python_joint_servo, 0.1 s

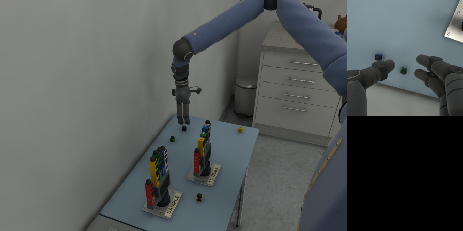R joints 123 33 -132 102 -65 24 41, 770 -251 149, -7 -2 -100, -38 93 1, 39, tips 0 -31 176, 15 31 179, -15 30 178. Torso joints 630. Base. Camera 176 768 941, 45 -70 -55, -85 -52 -4
arm.servo_j([2.141, 0.571, -2.312, 1.785, -1.127, 0.425, 0.723])
arm.gripper.move(0.039)
arm.move_thumb(0.000, -0.031, 0.176)
arm.move_index(0.015, 0.031, 0.179)
arm.move_middle(-0.015, 0.030, 0.178)
torso.move(0.630)
base.move(0.000, 0.000, 0.000)

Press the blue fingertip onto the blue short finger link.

arm.servo_j([2.072, 0.618, -2.339, 1.716, -1.081, 0.338, 0.833])
arm.move_thumb(0.000, -0.032, 0.176)
arm.move_index(0.015, 0.030, 0.179)
